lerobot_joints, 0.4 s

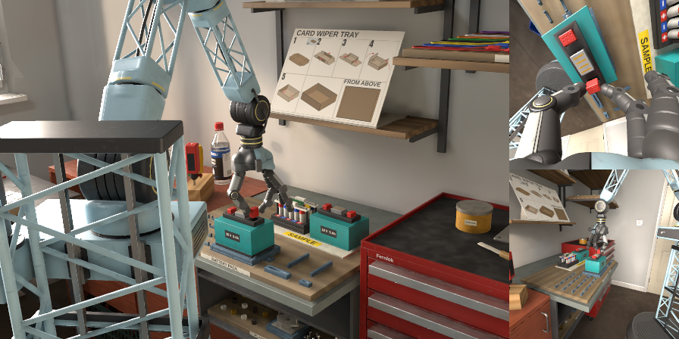R joints 3 34 -14 121 18 27 33, 589 -145 1028, 0 0 -100, 44 -90 0, 22, tips 0 -25 175, 30 95 176, 0 21 178, -30 94 177. Torso joints 668. Base. Camera -934 -415 1633, 94 16 -31, 16 -99 -4
{"j1.pos": 3.3, "j2.pos": 34.2, "j3.pos": -14.3, "j4.pos": 121.0, "j5.pos": 17.7, "j6.pos": 27.0, "j7.pos": 32.9, "grip.pos": 15, "thumb_x.pos": 0.0, "thumb_y.pos": -24.9, "thumb_z.pos": 175.4, "index_x.pos": 30.3, "index_y.pos": 95.2, "index_z.pos": 176.0, "middle_x.pos": 0.0, "middle_y.pos": 20.7, "middle_z.pos": 177.6, "ring_x.pos": -30.3, "ring_y.pos": 94.4, "ring_z.pos": 176.5, "t1.pos": 668.3, "forward.pos": 0.0, "left.pos": 0.0, "turn_left.pos": 0.0}

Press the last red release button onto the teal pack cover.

{"j1.pos": 4.5, "j2.pos": 34.4, "j3.pos": -12.9, "j4.pos": 122.0, "j5.pos": 17.7, "j6.pos": 23.9, "j7.pos": 30.5, "grip.pos": 5, "thumb_x.pos": 0.0, "thumb_y.pos": -13.3, "thumb_z.pos": 170.9, "index_x.pos": 30.3, "index_y.pos": 94.9, "index_z.pos": 176.2, "middle_x.pos": 0.0, "middle_y.pos": 2.1, "middle_z.pos": 170.2, "ring_x.pos": -30.3, "ring_y.pos": 94.3, "ring_z.pos": 176.6, "t1.pos": 668.3, "forward.pos": 0.0, "left.pos": 0.0, "turn_left.pos": 0.0}
